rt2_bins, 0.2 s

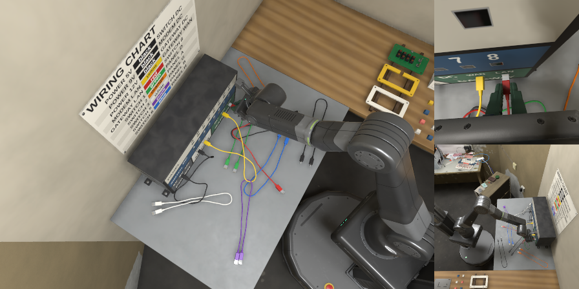R 745 64 829, 50 13 -86, 26 -97 0, 12. Base. Camera 436 434 1878, 23 -20 -95, -68 -73 -1

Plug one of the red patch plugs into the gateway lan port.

0 133 130 128 128 128 128 255 128 128 128
